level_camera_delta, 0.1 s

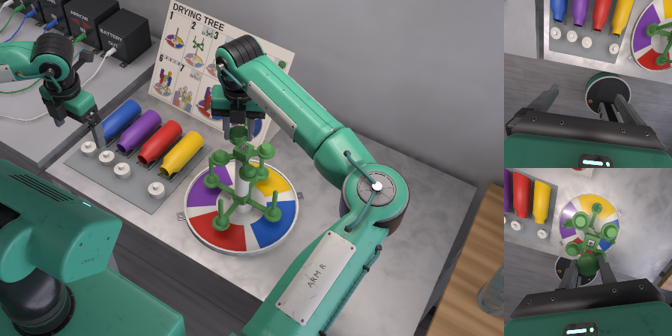R 2 836 764, 1 100 -1, 100 -1 -6, 38. L -352 858 781, 2 100 0, 86 -1 -52, 110. Base. Camera 1141, 3 78 63, 100 -4 0

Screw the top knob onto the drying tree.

R508506513501498499462 L500500500 B500500500
